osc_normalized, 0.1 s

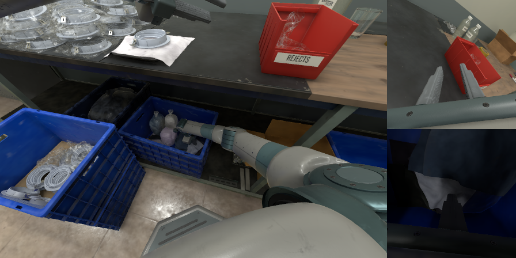R 665 -255 235, 2 -31 -95, 73 -65 23, 0. L 513 -231 1037, 21 -93 -31, -64 -37 67, 40. Camera 126 -28 1105, 60 -24 -77, -37 -93 0

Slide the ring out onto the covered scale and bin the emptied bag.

[0.000, 0.000, 0.000, 0.000, 0.000, 0.000, 0.94, 0.000, 0.000, 0.000, 0.000, 0.000, 0.000, 0.38]
